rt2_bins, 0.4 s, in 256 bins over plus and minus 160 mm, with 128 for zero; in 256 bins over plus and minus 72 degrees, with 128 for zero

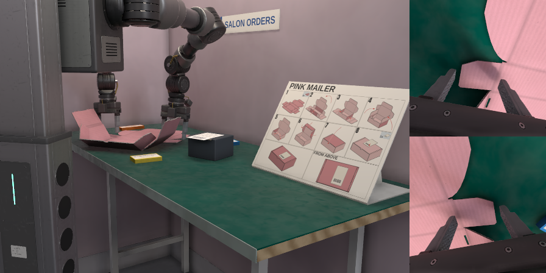R 537 -201 29, -7 7 -100, -13 -99 -6, 78. L 578 109 31, -8 -5 -100, -12 -99 6, 78. Base. Camera -1063 -716 338, 96 23 -18, 24 -97 0

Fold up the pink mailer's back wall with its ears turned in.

0 129 140 128 135 127 128 74 126 116 128 122 129 128 73 128 128 128
